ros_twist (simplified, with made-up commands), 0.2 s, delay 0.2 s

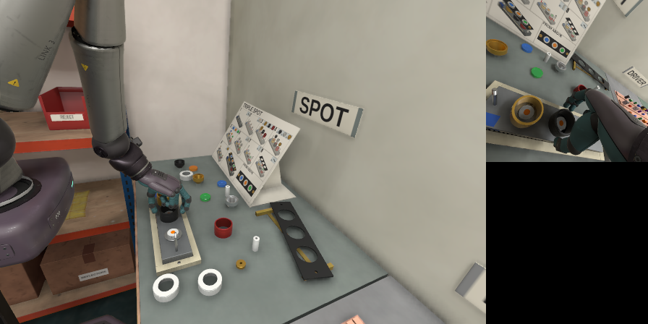R 366 77 59, 0 0 -100, 97 -24 0, 61, tips 15 8 124, 24 84 125, 7 85 125, -10 41 62, -22 39 58. Base. Camera 320 -479 472, 40 81 -43, 91 -40 7

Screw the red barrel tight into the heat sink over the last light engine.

twist: {linear: {x: 0.079, y: -0.048, z: 0.049}, angular: {x: 0.02, y: 0.00, z: 0.22}}
gripper: {position: 0.061}
thumb: {thumb_x: 0.000, thumb_y: 0.000, thumb_z: 0.000}
index: {index_x: 0.000, index_y: 0.000, index_z: 0.000}
middle: {middle_x: 0.000, middle_y: 0.000, middle_z: 0.000}
ring: {ring_x: 0.000, ring_y: 0.000, ring_z: 0.005}
little: {little_x: 0.000, little_y: 0.000, little_z: 0.000}
cmd_vel: {linear: {x: 0.000, y: 0.000}, angular: {z: 0.00}}
